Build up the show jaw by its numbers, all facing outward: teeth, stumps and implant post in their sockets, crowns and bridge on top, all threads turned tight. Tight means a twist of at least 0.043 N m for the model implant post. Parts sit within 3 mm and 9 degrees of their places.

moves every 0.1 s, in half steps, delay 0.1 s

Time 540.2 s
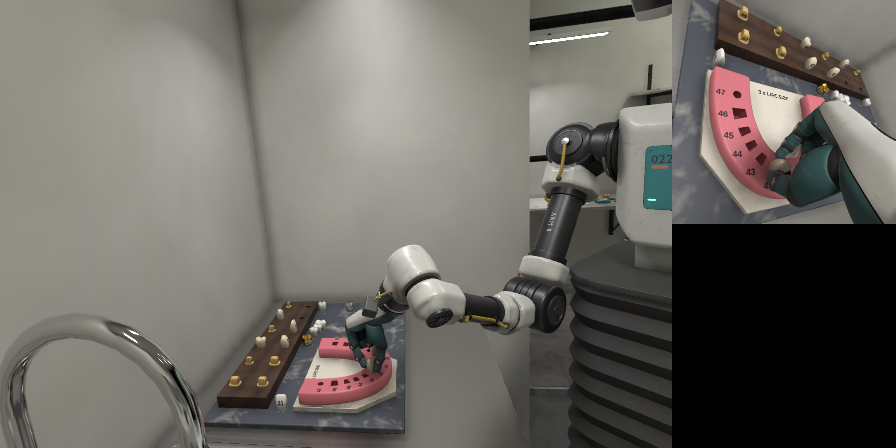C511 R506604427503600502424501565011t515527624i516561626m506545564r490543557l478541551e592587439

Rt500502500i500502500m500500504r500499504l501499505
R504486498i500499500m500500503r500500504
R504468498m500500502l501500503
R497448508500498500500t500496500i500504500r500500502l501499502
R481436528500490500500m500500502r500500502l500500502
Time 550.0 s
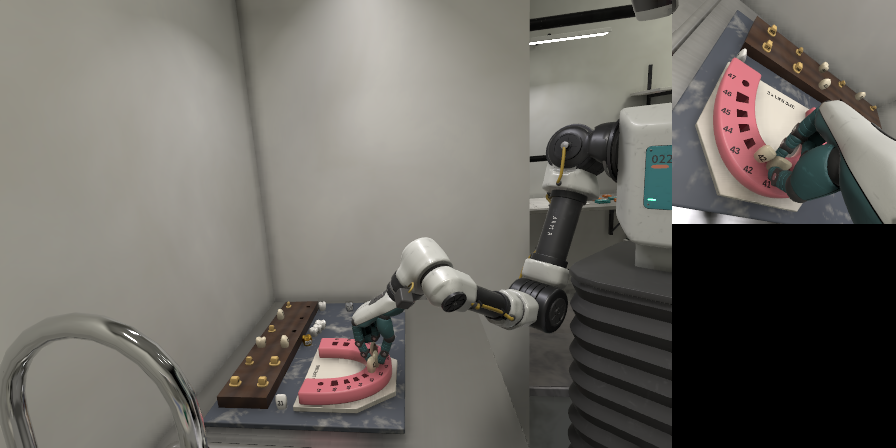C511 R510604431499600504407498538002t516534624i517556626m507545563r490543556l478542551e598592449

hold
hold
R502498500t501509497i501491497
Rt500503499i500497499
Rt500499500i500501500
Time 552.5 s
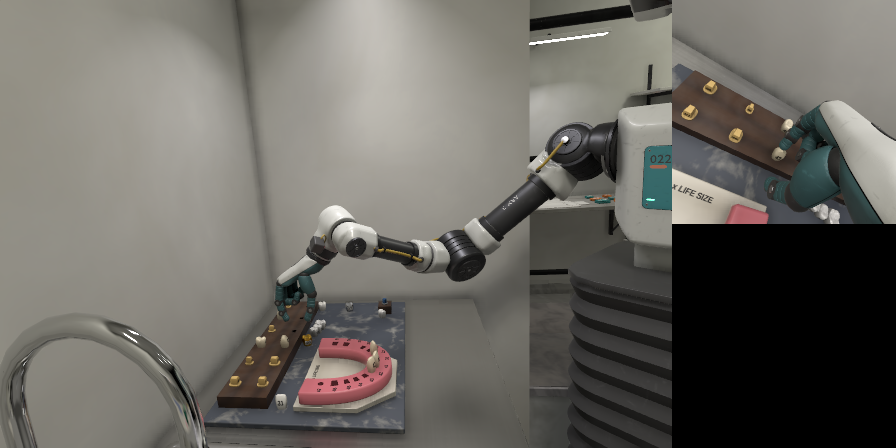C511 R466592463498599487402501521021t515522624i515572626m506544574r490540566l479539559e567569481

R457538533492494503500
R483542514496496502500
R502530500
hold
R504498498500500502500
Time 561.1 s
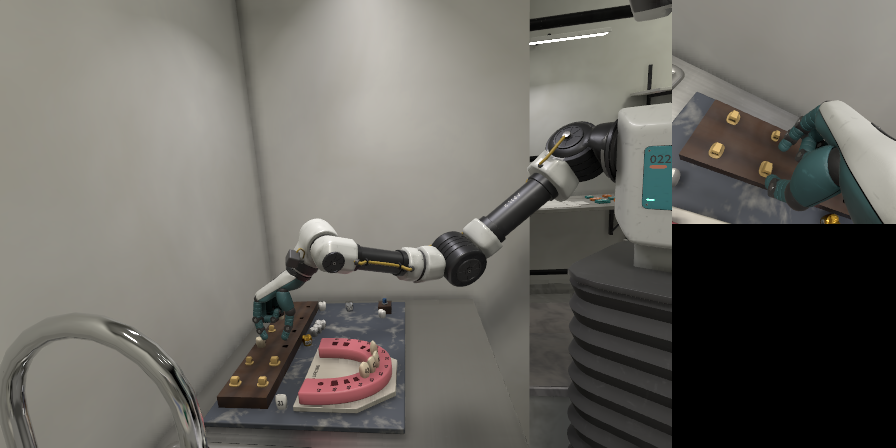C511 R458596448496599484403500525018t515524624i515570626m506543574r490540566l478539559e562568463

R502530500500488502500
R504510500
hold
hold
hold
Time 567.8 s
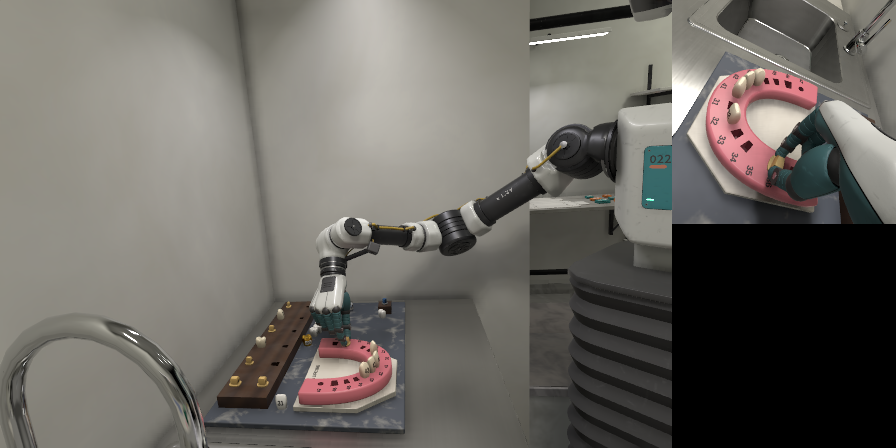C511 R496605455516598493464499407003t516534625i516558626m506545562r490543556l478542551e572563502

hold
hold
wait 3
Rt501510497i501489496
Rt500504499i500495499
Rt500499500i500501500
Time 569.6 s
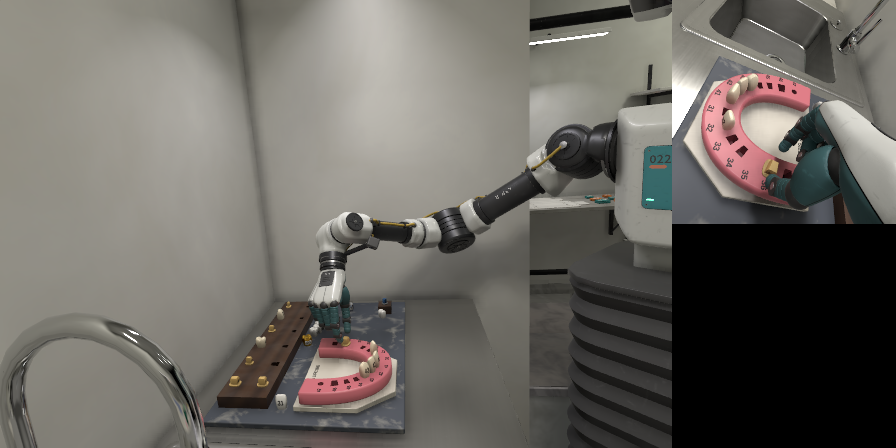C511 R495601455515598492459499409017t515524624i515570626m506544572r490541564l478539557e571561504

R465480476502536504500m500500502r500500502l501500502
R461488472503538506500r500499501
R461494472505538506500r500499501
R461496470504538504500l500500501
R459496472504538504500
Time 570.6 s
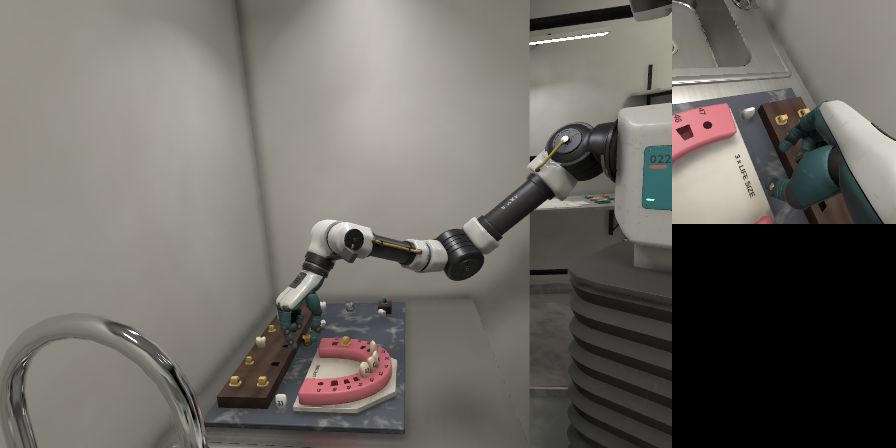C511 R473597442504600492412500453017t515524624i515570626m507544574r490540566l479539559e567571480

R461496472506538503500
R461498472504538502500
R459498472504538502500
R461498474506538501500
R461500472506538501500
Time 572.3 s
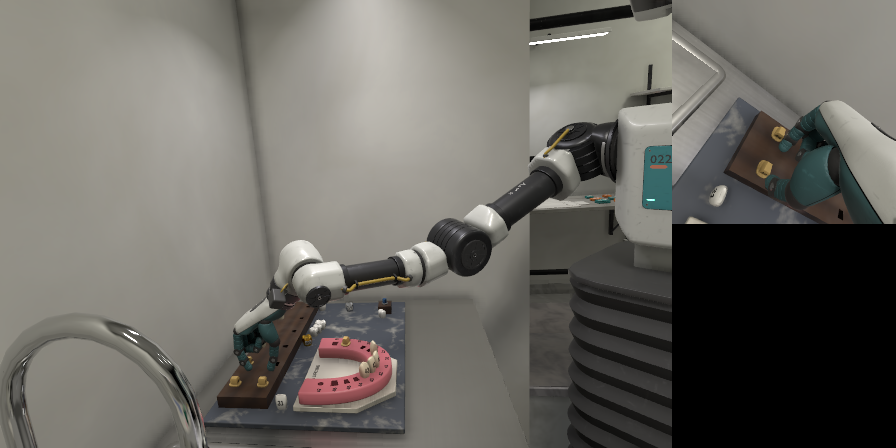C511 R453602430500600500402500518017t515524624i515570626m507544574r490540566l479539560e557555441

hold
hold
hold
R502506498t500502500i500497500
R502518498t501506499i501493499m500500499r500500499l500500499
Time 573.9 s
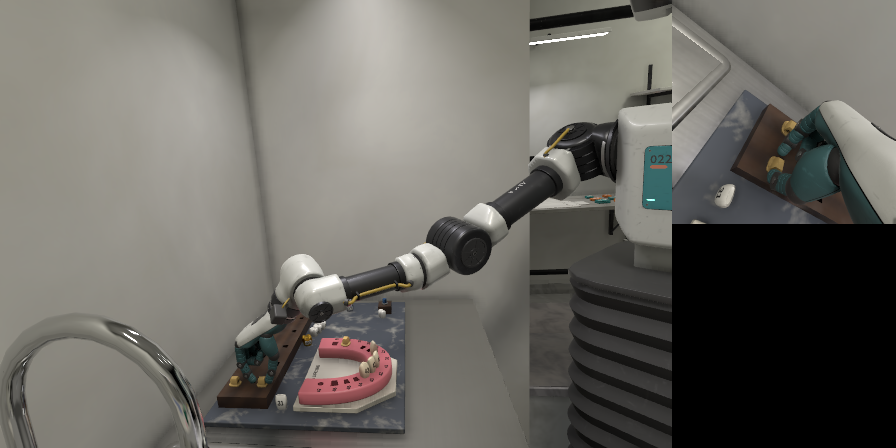C511 R453609430500600500402500518006t515532625i515563625m507544574r490540567l478539560e557554441

Rt500505500i501496500
R504496500t500499500
Ri500496500
Rt500505498i500498499r500500499l501500499
Rt501511497i501495498m500500498r500500497l501500498
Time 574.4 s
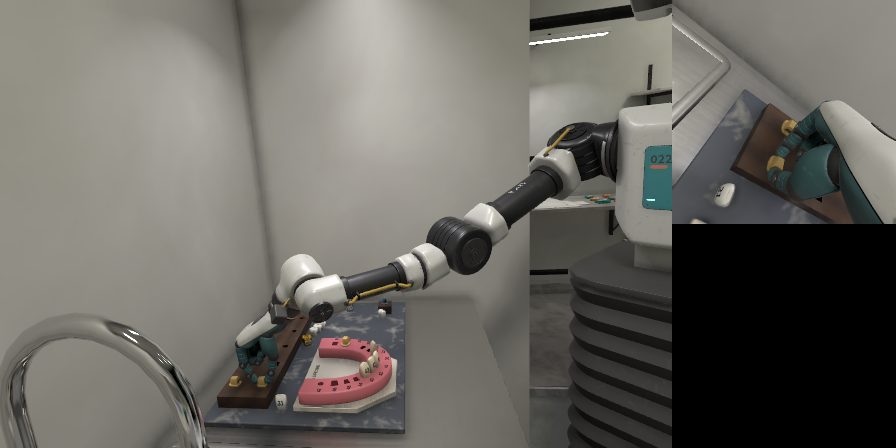C511 R453609430500600500402500518005t515532625i516559625m507544574r490540567l478539560e556554441

Rt501516496i501492497m500500497l501500497
R504482500t501514496i501491497r500500497
R504458500t501512496m500500497r500500497l501500497
R509448505500492502500i502490497m500500497r500500497
R520458514500478500500t501511497m500500497r500500497l501500498
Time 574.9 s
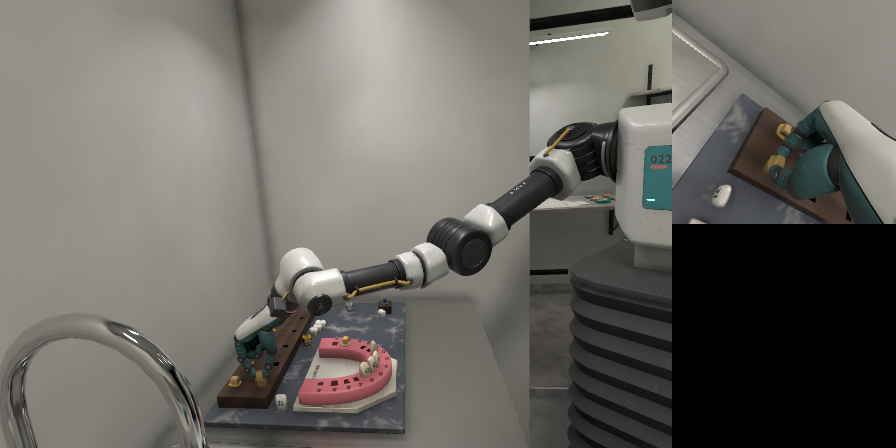C511 R453604429500600500402500517001t515536624i516560625m507544571r490540562l479539556e557554441

R530474521500466500500m500500497r500500497l500500498
R537480522500462500500
R539486524500460500500i501489496m500500497r500501497l500500498
R537488524500460500500
R537490524500460500500m500500497l500501498
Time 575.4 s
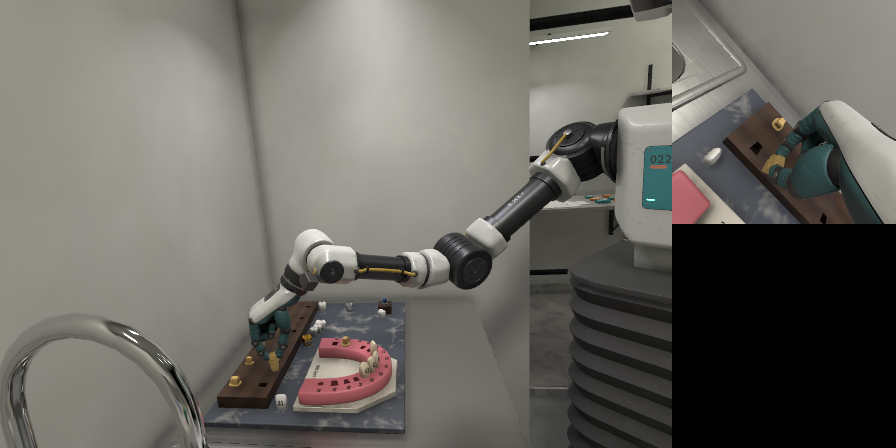C511 R461599435499600500401499487001t515536624i516560625m507544567r490540558l479539553e561566453

R537492522500460498500
R537492524500460498500m500501497r499501499
R537490524498462500500
R537492526498462500500r500501499l500501499
R537492526500460498500
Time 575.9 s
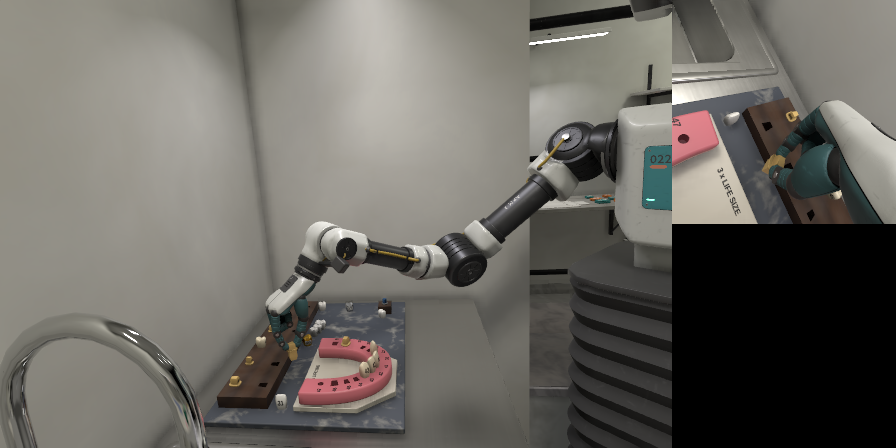C511 R469597441499600500412499453002t515535624i516560625m507545563r490541557l479540552e565570470

R537492524500460498500
R537490524500462500500r500502499l500501500
R537490524500462500500
R537490524498462500500
R537492524498460498500
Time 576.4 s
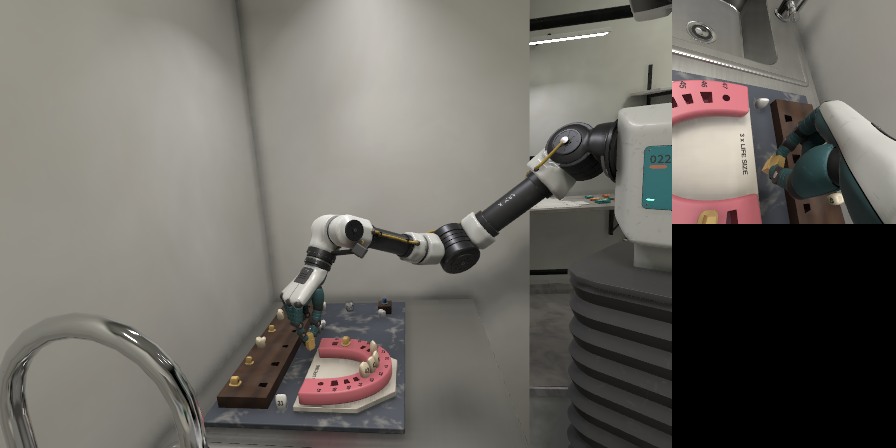C511 R478596448499600501433500425002t515535624i516560625m507545563r490543556l478542551e567568486

R537494526500460498500
R537494524500462500500
R537494524500462500500
R535498522500464500500
R528508519500468498500
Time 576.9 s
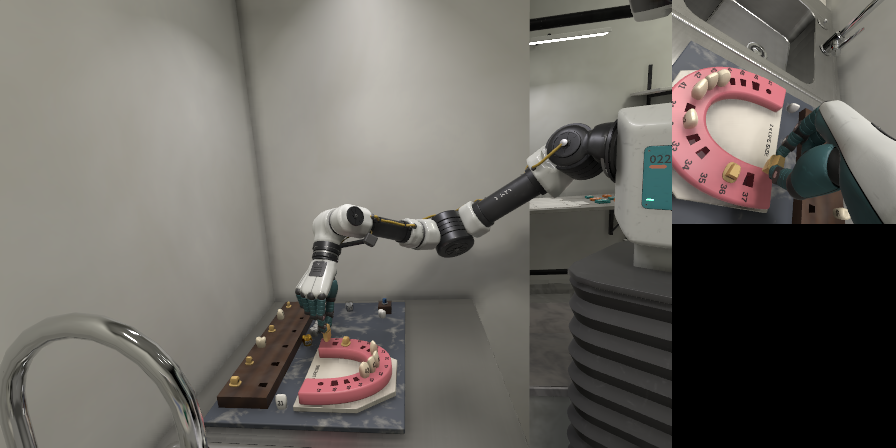C511 R487595455499600500463500407002t515535624i516560625m507545563r490543556l478542551e569562499

R519512512500476498500
hold
hold
hold
hold
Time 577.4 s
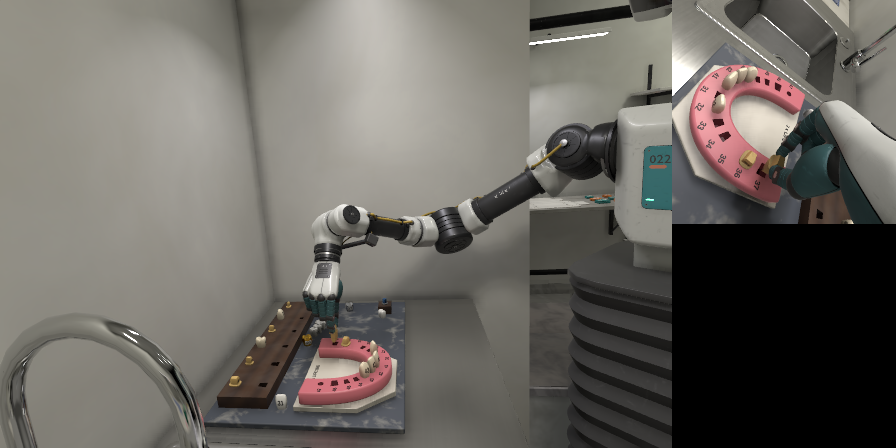C511 R490598457500600500476500403002t515535624i516560625m507545563r490543556l478542551e569561501

R504496500498500500500
R504500502494502501500
R503502506490504503500
R502506504
R502506502496502500500
R504508498
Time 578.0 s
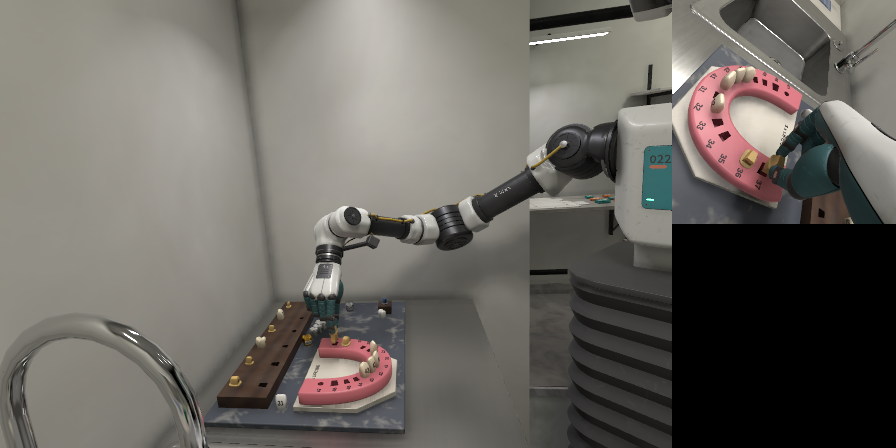C511 R490599458499600495474495403002t515535624i516560625m507545563r490543556l478542551e571560504

R502508498
R502508498
R502508498
R504508500
R504510500
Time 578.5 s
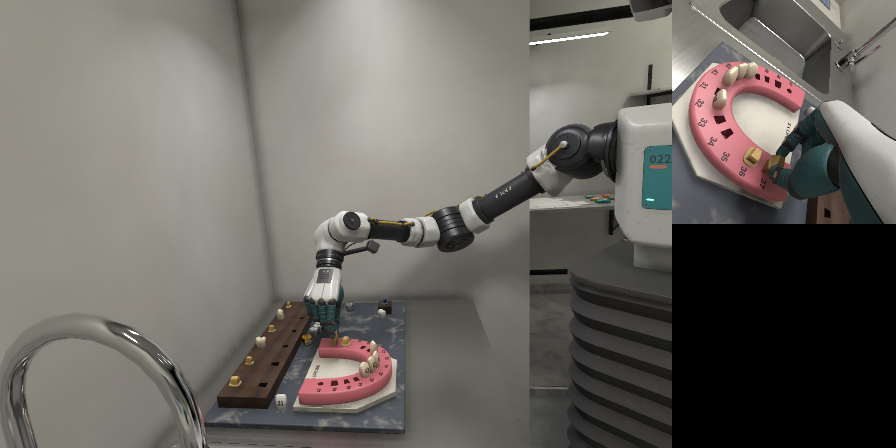C511 R490601457499600495474495404002t515535624i516559625m507545563r490543556l478542551e571561503

R502508498
R502508498
R502508498
R504508498
hold
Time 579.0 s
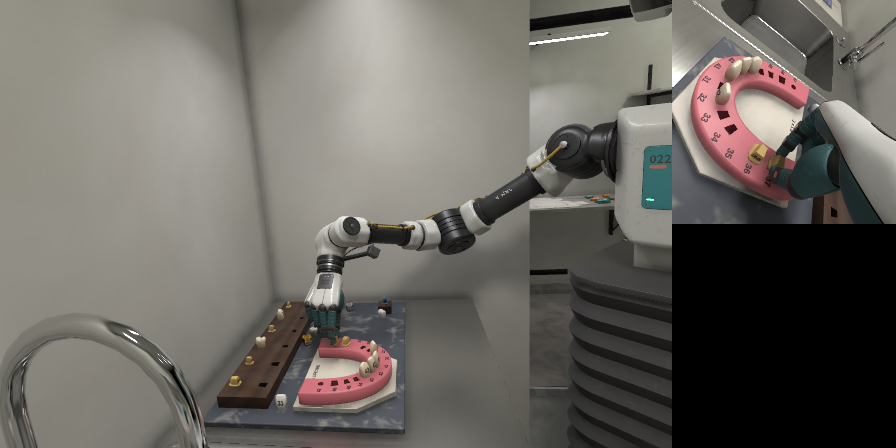C511 R490605457499600495474495404002t515535624i516559625m507545563r490543556l478542551e571562503

R502496500
hold
hold
hold
hold
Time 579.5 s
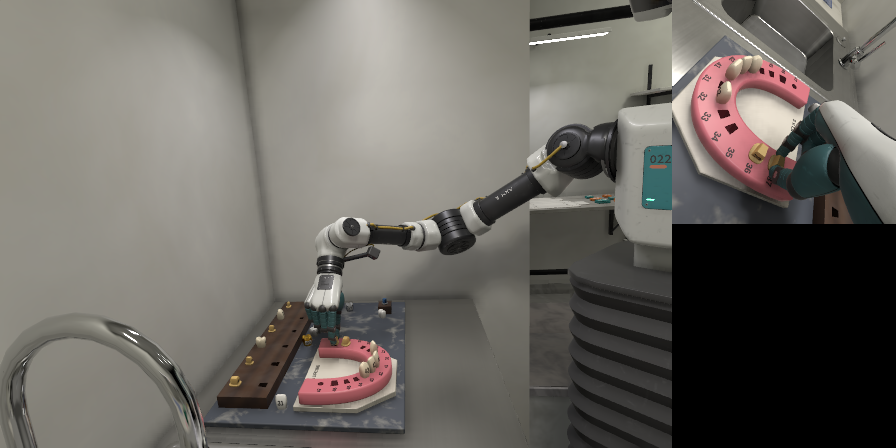C511 R490605457499600495474495404002t515535624i516559625m507545563r490543556l478542551e571562502

hold
Rt501507498i501493498
Rt500502500i500498500
Rt500498500i500502500
Rt500496500i500503500
Rt500495500i500505500
hold
R504496498t500496500i499501500m500499504r500498504l500499503
R504496498m500499505
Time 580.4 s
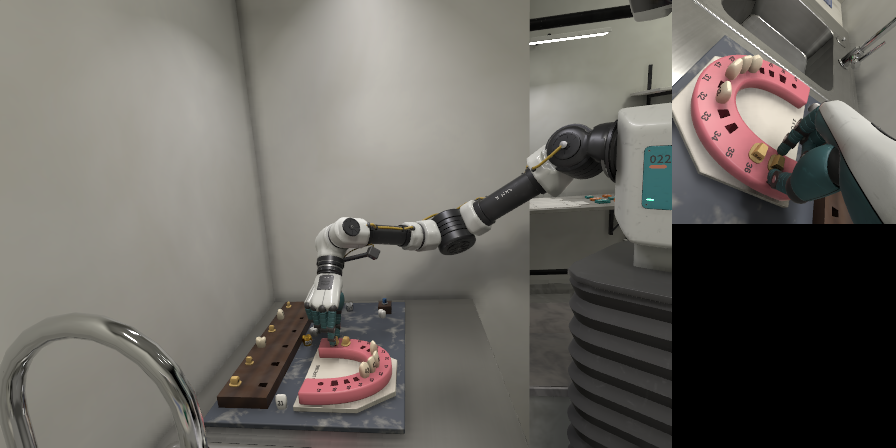C511 R490605457499600495474495404010t515530625i515565625m507545563r490543556l478542551e571562503

Ri500499500m500499506r500498504l501499504
Rm500499503l501499502
R502490498i500501500m500499503r500500502l501499503
R504474496500504502500m499499503r500500503l501498503
R507458489500510502500m499501505r500501503l500499504
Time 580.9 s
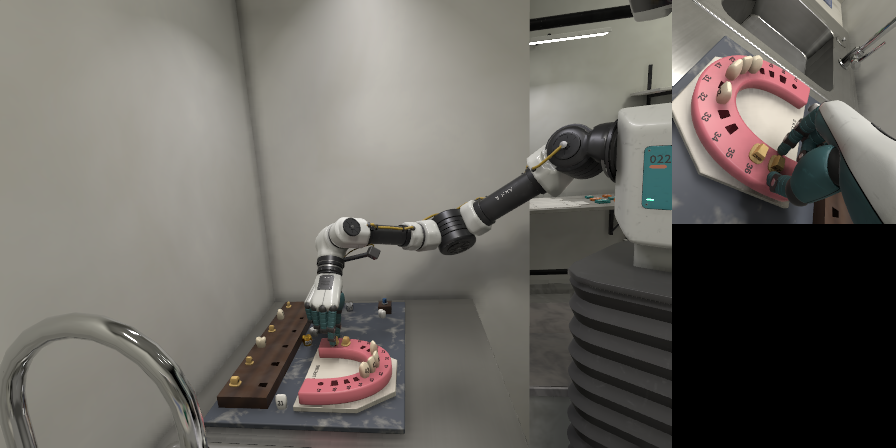C511 R490604457499600495474495404011t515528625i515565625m507543569r490541561l479540556e571561503

R519462474502522500500i500501500r500500502l500500502
R529470457502532498500m500500502r500500502l500500502
R534476446500536500500m500500501
R532478444500534500500m500500501r499500502
R527484453500528500500r500499501
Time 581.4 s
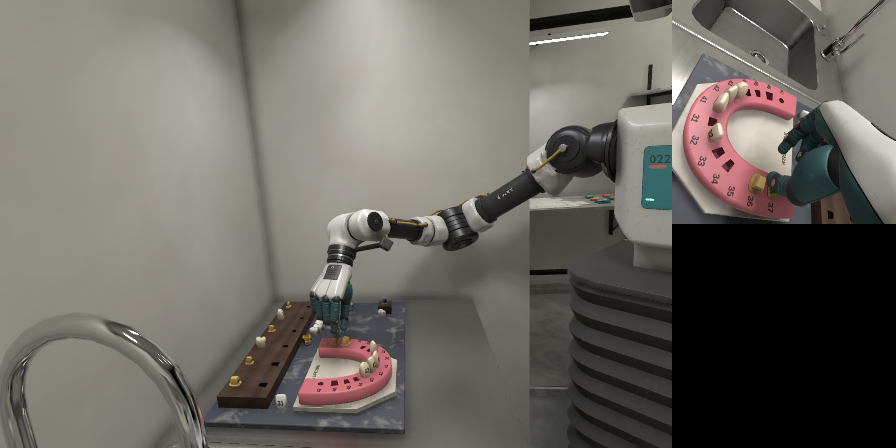C511 R495597450498600496455495411012t515528625i515566625m506543573r490541564l479539559e576562508

R520488462500522500500r500499501
R512492479500512500500
hold
hold
hold
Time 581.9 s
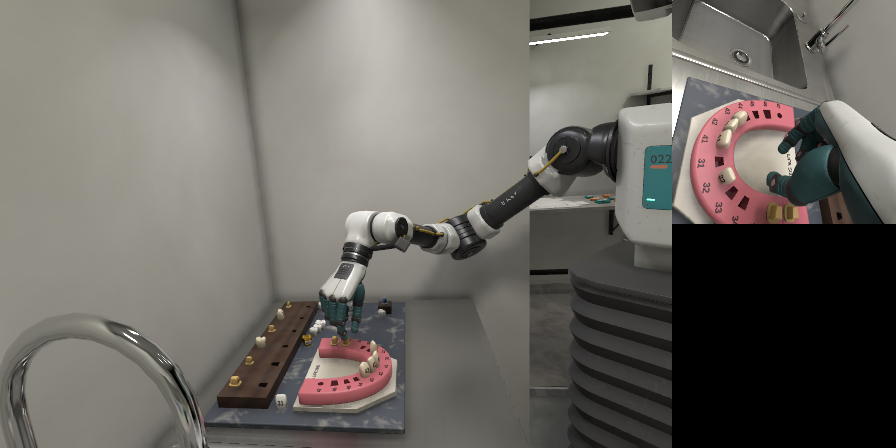C511 R499595442497600496441495419012t515528625i515567625m506543574r490540566l479539560e578567506

hold
hold
R500498498
hold
hold
R502496498
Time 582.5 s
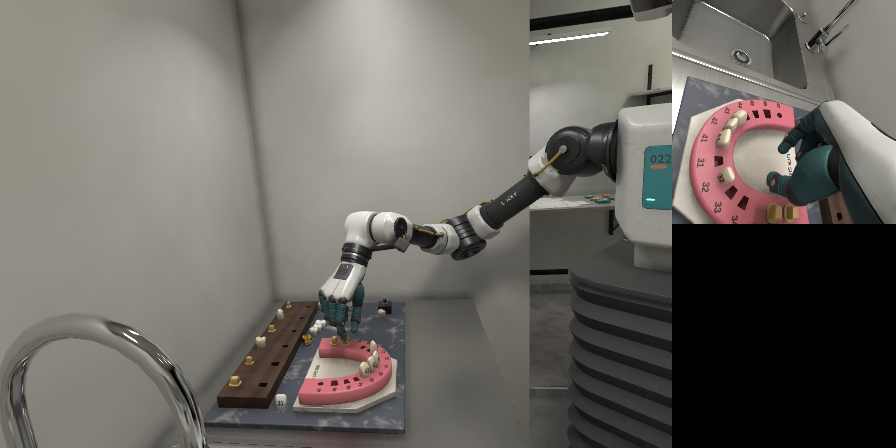C511 R498595442497600496441495419012t515528625i515567625m506543574r490540566l479539560e578567505

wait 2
B503498500
B509495501
B513493501
R494502497502502498500 B510495501
hold
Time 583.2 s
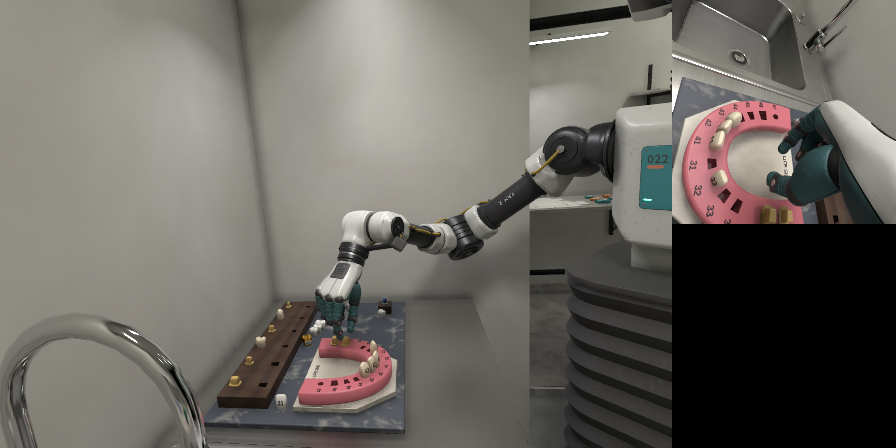C511 R494595442497600496441495419012t515528625i515567625m506543574r490540566l479539560e573567504

hold
hold
hold
hold
hold
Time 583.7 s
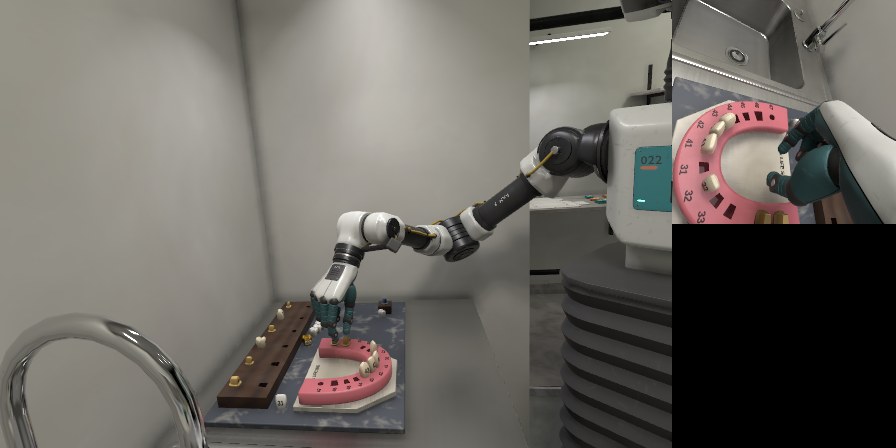C511 R494594441498600497441496420012t515528625i515567625m506543574r490540566l479539560e573568504

hold
hold
hold
hold
R488498517500506500500
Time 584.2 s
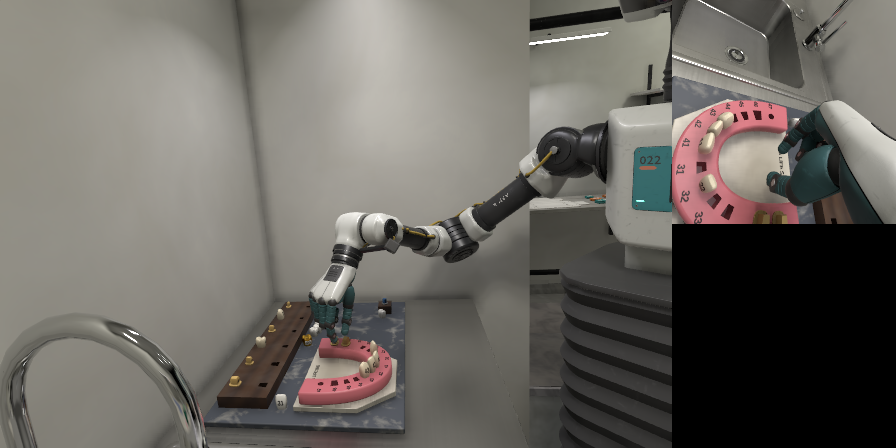C511 R493595441498600497441496420012t515528625i515567625m506543574r490540566l479539560e573568504

R466500536502514500500
R446504556502522500500
R433504566502526500500
R430504576502530500500
R434504582504532500500
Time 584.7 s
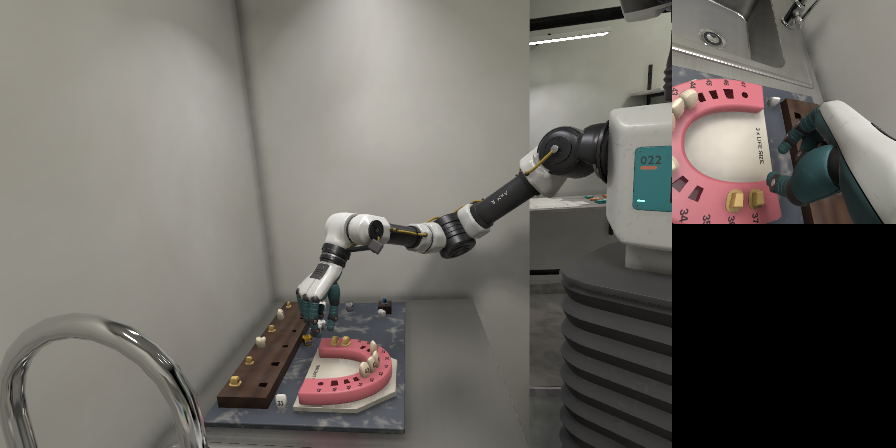C511 R483596452498600498430497428012t515528625i515567625m506543574r490540566l479539560e571565504

R443504589502534500500
R450502592502534500500
R458502595502536500500
R464502596502536500500
R469502600502538500500
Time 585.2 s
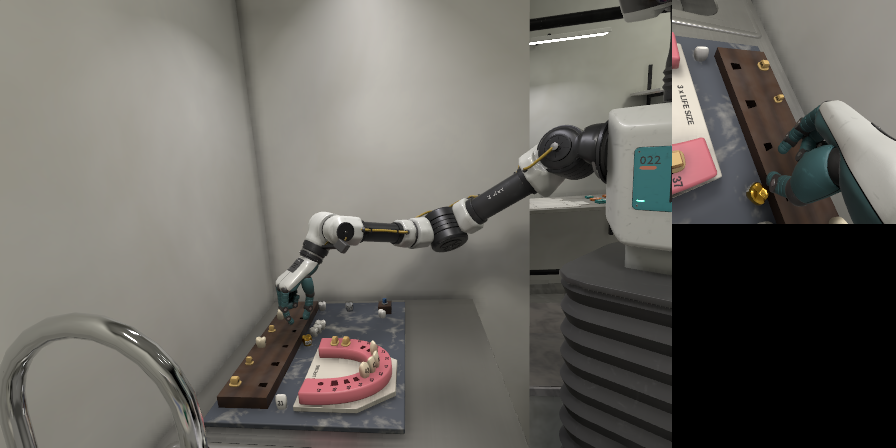C511 R467598477500600500411500455012t515528625i515567625m506543574r490540566l479539560e567559505

R473502600502538500500
R477500599500538502500
R481500599500538502500
R483500598502538500500
R484500594500536500500
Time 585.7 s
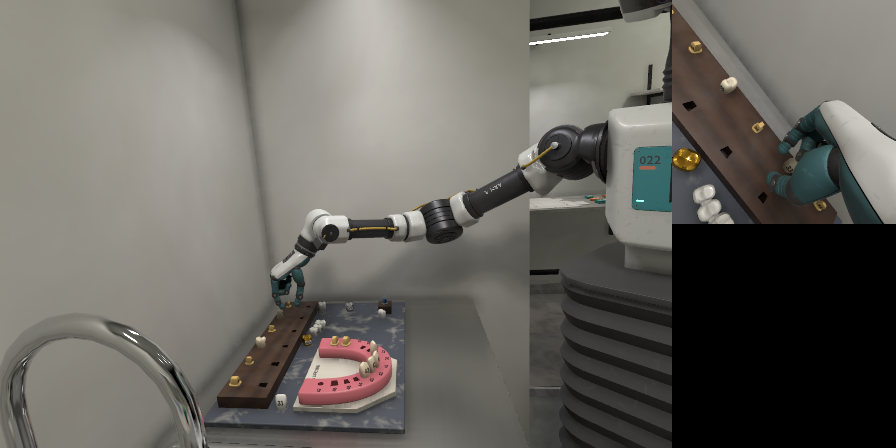C511 R461599501500600500401500484012t515528625i515567625m506543574r490540566l479539560e565555507

R486502590500534500500
R489502582502532500500
R493506561502526500500
R496506541502520502500
R502504518
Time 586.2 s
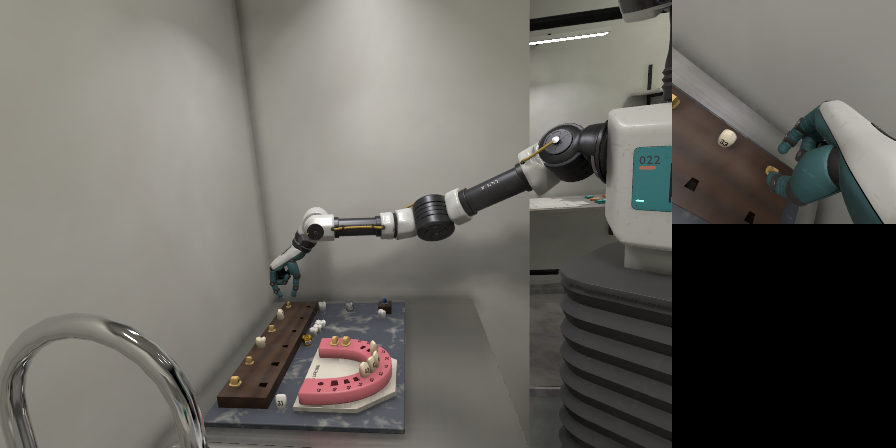C511 R456601524500600500401500513012t515528625i515567625m506543574r490540566l479539560e559551502

R504500504
R506496497500500500500
hold
hold
R506508495t501504499i500497499
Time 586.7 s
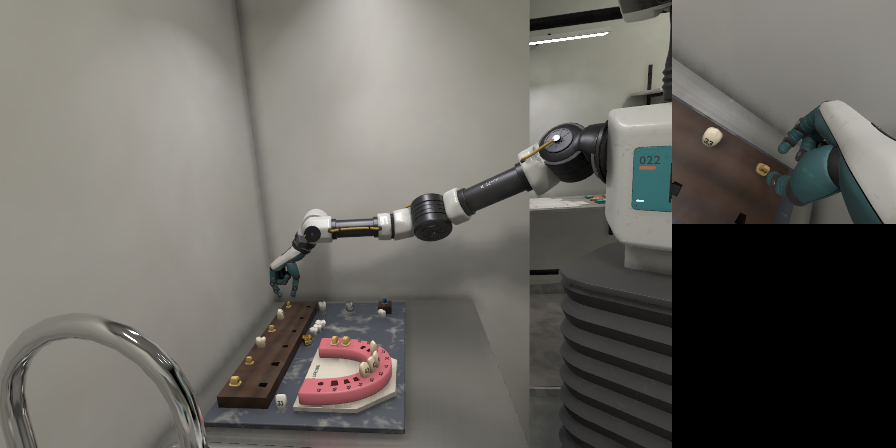C511 R456602526500600500402500517012t515528625i515567625m506543574r490540566l479539560e558551500

R506520495t501508498i501493498m500500498r500500498l500501499
R508524495t501503500i500498500m500501500r499500500l500501500
R506518497t500504499i500496499m500500499r500500499l500500499
R506514497t500506498i500494498m500500497r500500497l501500497
R506508497t500498501i500500501m500500501r500500501l500500501
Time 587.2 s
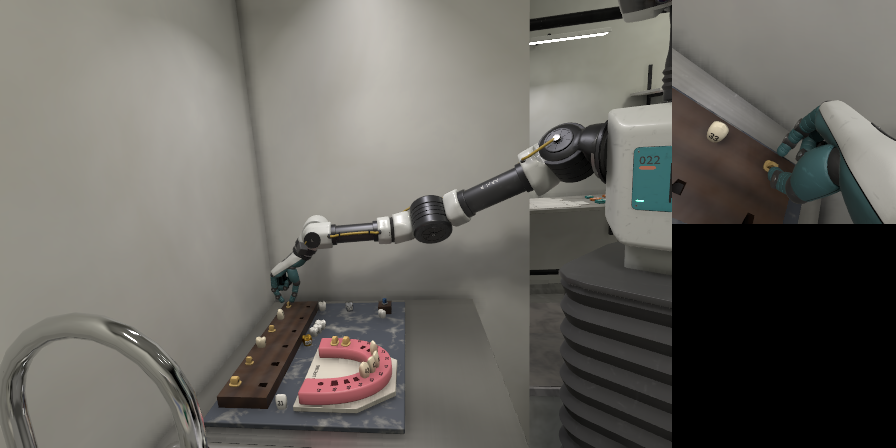C511 R456607526500600500402500517006t515533624i516563625m506544573r490540565l478539559e557551497

R508504497t500500501i500501501m500500501r500500501l500500501
Rt500503500i500498500m500500499r500501500l500501500
Rt500497500i500502500m500500501r500500501l500500501
Rt500503501i500498501
Rt500502501
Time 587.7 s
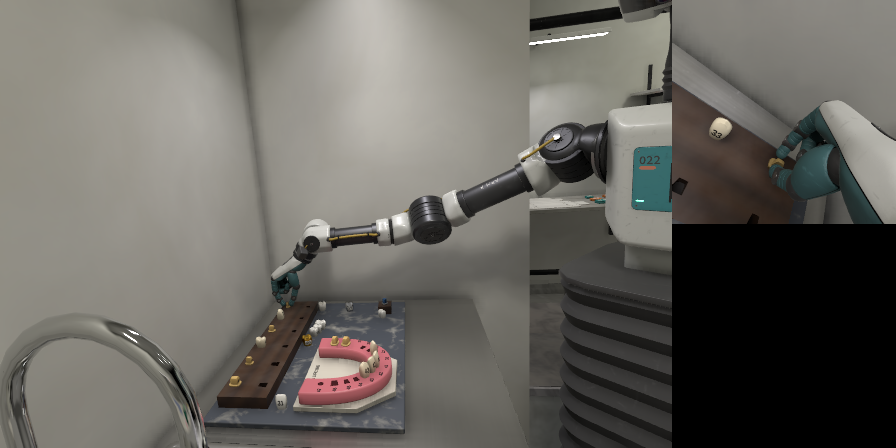C511 R456609526500600500402500517002t515535624i516560624m506543573r490540565l478540559e556551496

hold
Rt500506500i501494500
Rt500501500i501494500
Ri501494500
R506490497t500505498i500496499
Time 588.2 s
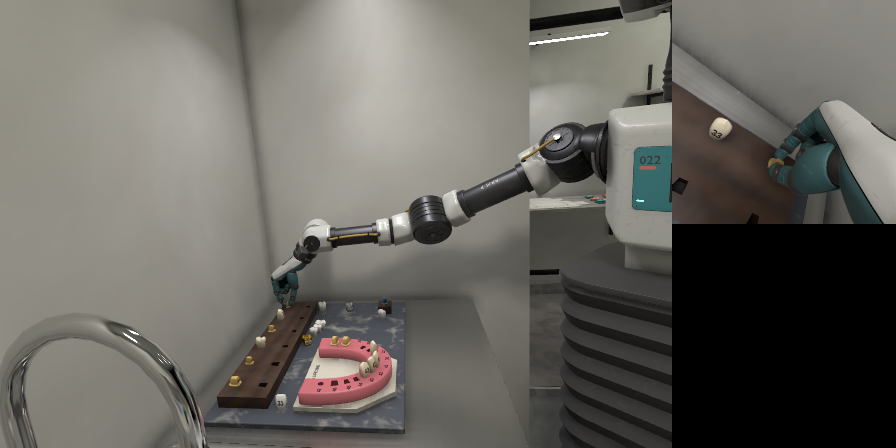C511 R456609526500600500402500517000t515537625i516556626m506543574r490540566l478539560e556551496

R506470497t500510497i500494497m500500499r500500499l501500499
R506446495t501515496i501491496m500500497r500500497l501500497
R510424481506500499500t501515496i502489496
R516414458510498499500t502513496i502488496m500500497r500500497
R527424431512498499500m500500497r500500497l501500497
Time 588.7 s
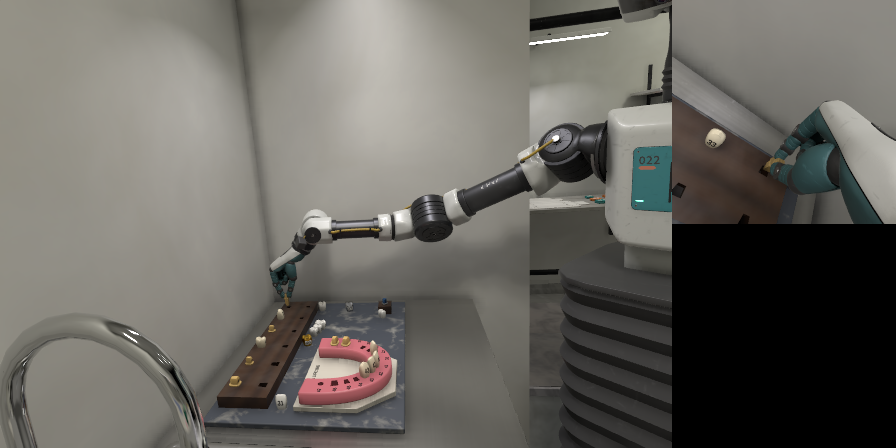C511 R456598523500600503402500517000t515540625i516556626m506544571r490540563l479539557e561552503

R534444410512498497500t502511496m500500497
R541470395512498497500m500500497r500500497
R543486393510498497500m500500497r500500497l500500498
R547496392510498497500
R547498392508498497500m500500497r500501498l500500498
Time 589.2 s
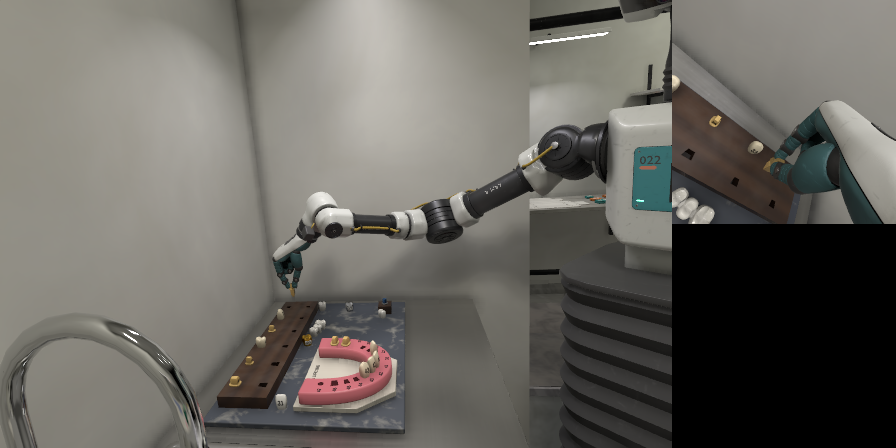C511 R464588503501599512401499516000t515540625i516556626m506544567r490540560l479539554e566557507

R549498392508496499500
R551496394506496499500
R555496395504496498500m500501498r499501499l500501499
R557498399504496498500
R560498401502496500500
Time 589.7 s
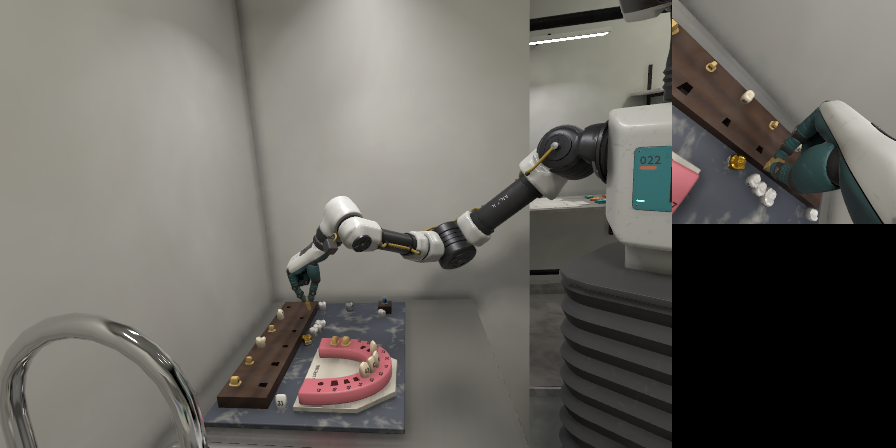C511 R477588476502598519401499513000t515539625i516556626m506544564r490541558l479540552e569570494

R562498405498496500500r500501499l500501499
R568496408494494499500
R573496414490494499500
R580498419486492500500r500502499l500501500
R582500425482492500500
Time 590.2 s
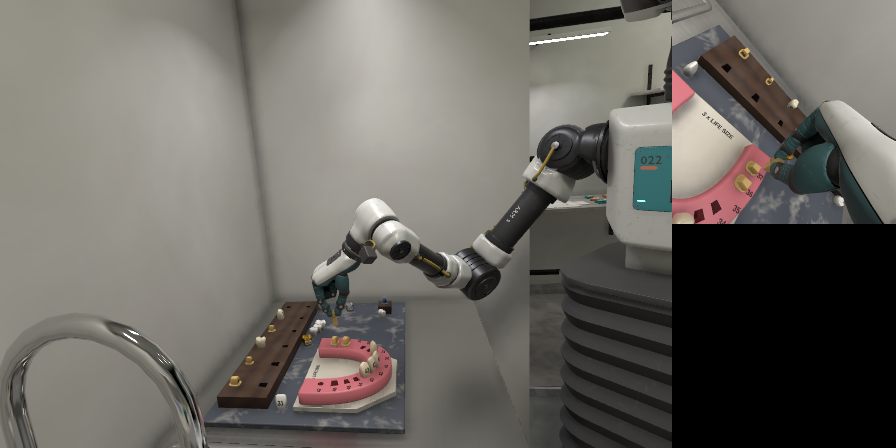C511 R495588450501599515400499508000t515539625i516556626m506545563r490542556l478541551e578585472

R579514433482492500500
R569528446482494500500
R545540471486496500500
R519540494
R502526504498498500500
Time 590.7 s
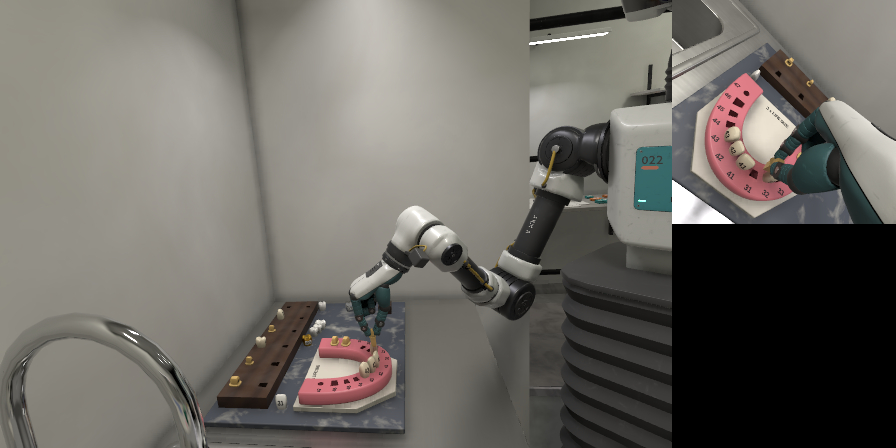C511 R511594437500600501400500503000t515539625i516556626m506545563r490543556l478542551e591593467

R500508502
hold
hold
hold
hold
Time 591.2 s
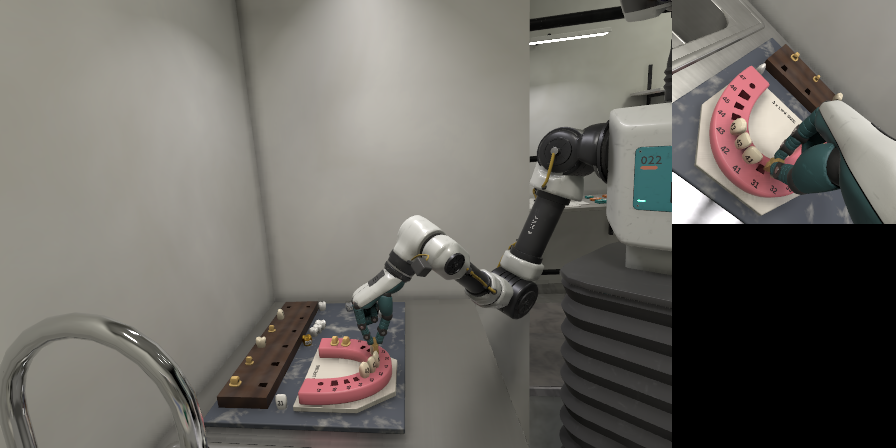C511 R511597437500600500400500502000t515539625i516556626m506545563r490543556l478542551e593593470

R502500498498502502500
R504502496496508504500
R504504496497510506500
R504506496
R502508498
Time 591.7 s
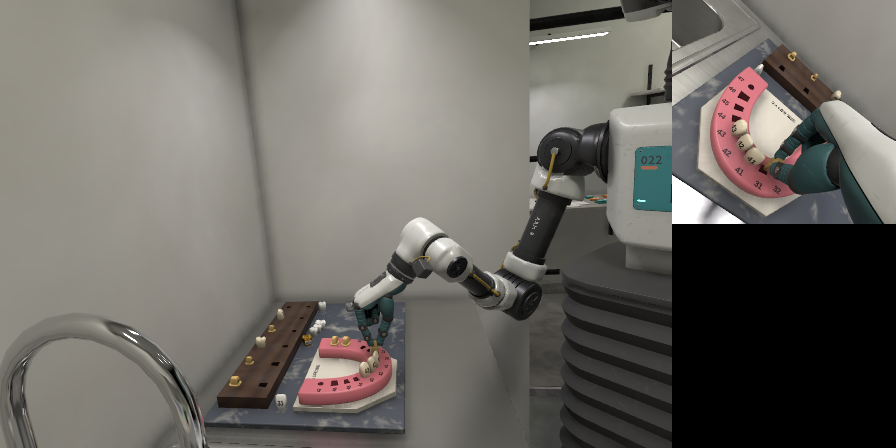C511 R511598437497600499400497507000t515539625i516556626m506545563r490543556l478542551e596594468

R502508498
R502508500
R502508500
R502508498
R502506498
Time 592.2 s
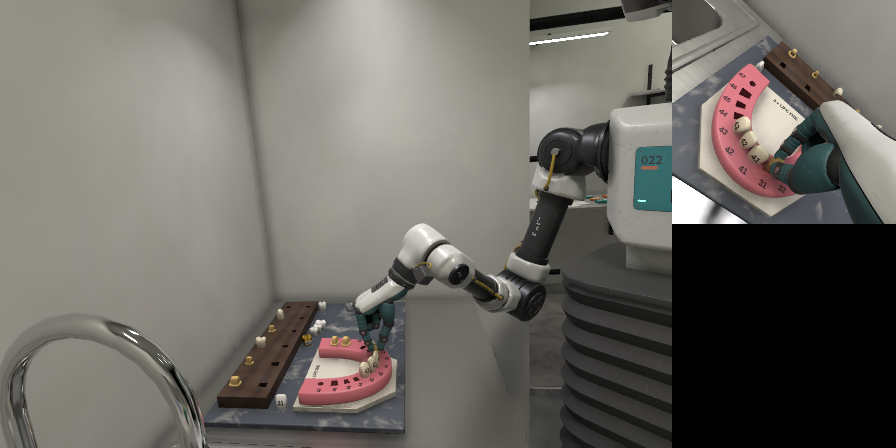C511 R511601437496600499400497507000t515539625i516556626m506545563r490543556l478542551e597595469

R502506498
R502506500
R502508498
R502508498
R502508498
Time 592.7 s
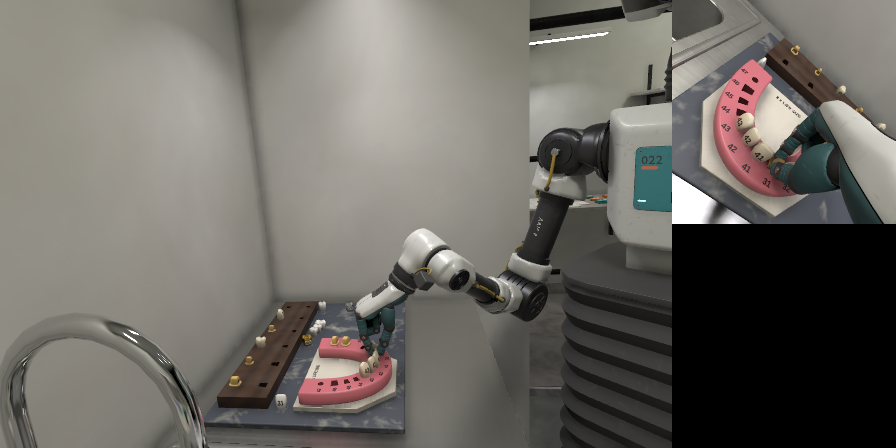C511 R511604437496600499400497507000t515539625i516556626m506545563r490543556l478542551e599595469

R502508500
R502506498
R502498498
hold
hold
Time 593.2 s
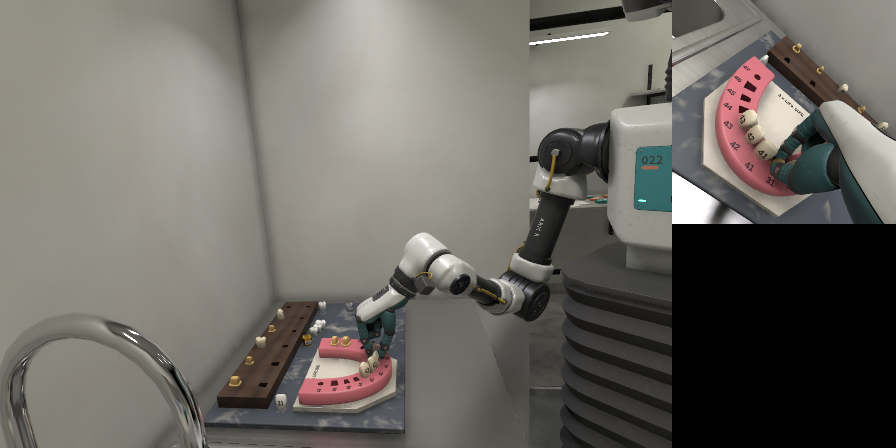C511 R511605437496600499400496507000t515539625i516555626m506545563r490543556l478542551e600595469

hold
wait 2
Rt502511497
R500498498t501505498i501494498
Rt500499500i500501500
Rt500498500i500503500
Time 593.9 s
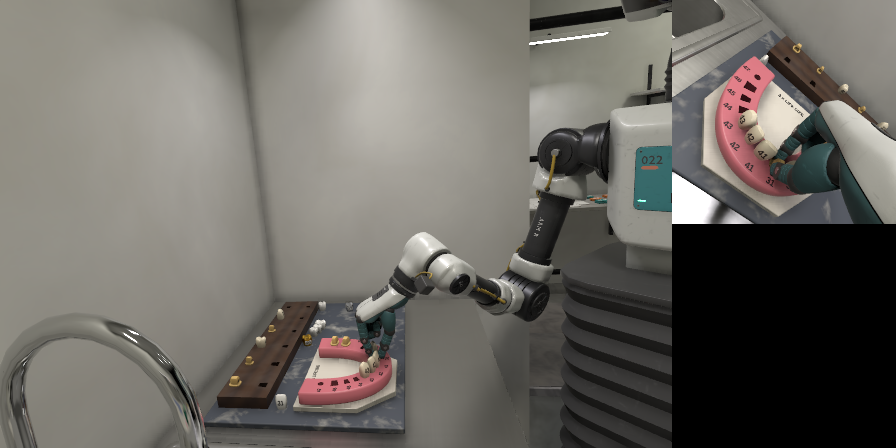C511 R511605437496600499400497507000t515538625i516556626m506545563r490543556l478542551e599595469

Rt500496500i499505500
Rt500493500i499507500m500499503r500498502l500499502
Rt500493499m500498504r500499503
Rt501496500i500503500m500497505r500498507l501498505
Rm500500506r500500505l501499503
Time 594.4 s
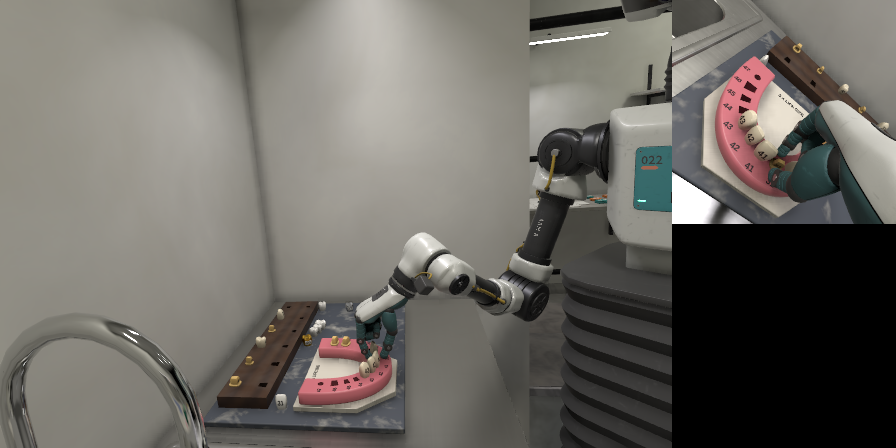C511 R511605437496600499400497507007t514531624i515563626m507543566r490542558l478541553e599595469

Ri500499500m500500505r500499503
Rm500501504r500500502l501499503
R502480498t500490500i499509500r500500502
R502456498502500500500t500488499m500500502r500500502
R487438513506502499500t500491499m500500502r500500502l500500502
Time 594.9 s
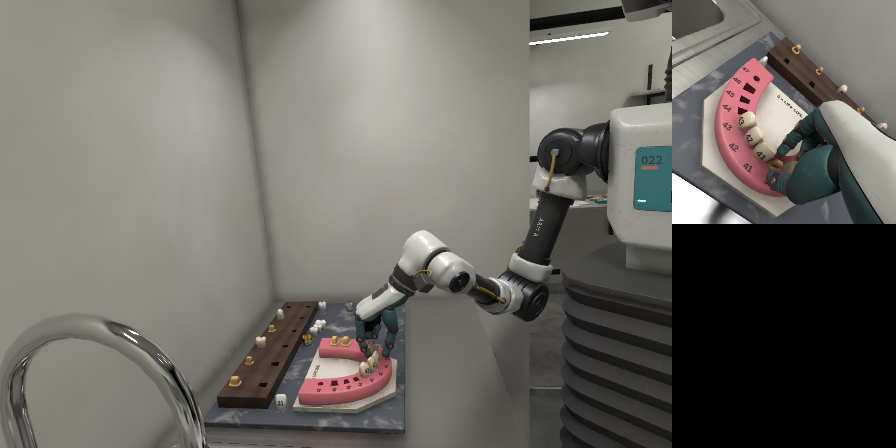C511 R511601437497600499400497507017t515524625i515569626m507543573r490541564l479539558e598595469

R468434538508504499500t500497500
R448450562510504499500t500501500r500499501
R434472578512504497500r500499501
R427488586512504497500
R427494586512504499500
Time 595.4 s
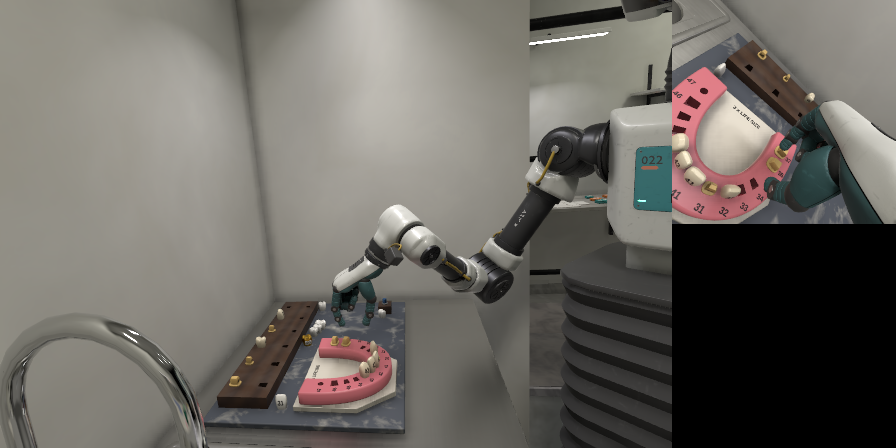C511 R499592451498600507401498510021t515522624i515572626m507543574r490540566l479539559e584587480

R429494584512504499500
R428496582512504499500
R429496584512504499500
R427496586512502499500
R427496586512502499500
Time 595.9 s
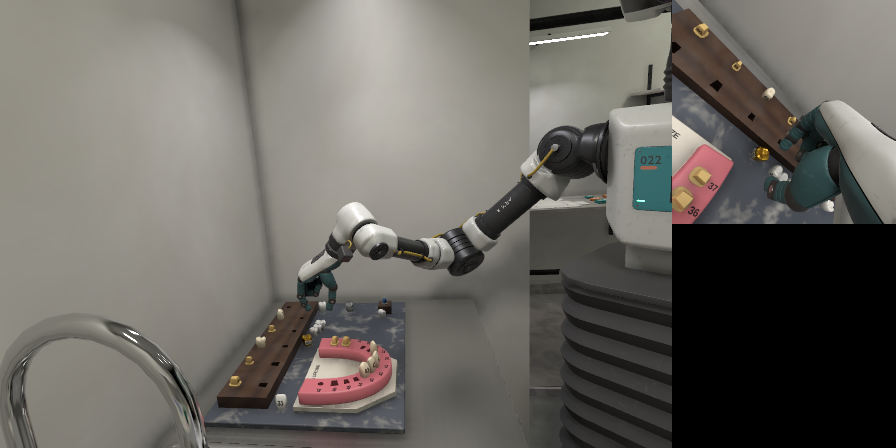C511 R480591474501599517401499513021t515522624i515572626m507543574r490540566l479539560e573573495

R427498586512504499500
R429498586514504498500
R427498586514504500500
R434506578512502501500
R443516567510502499500
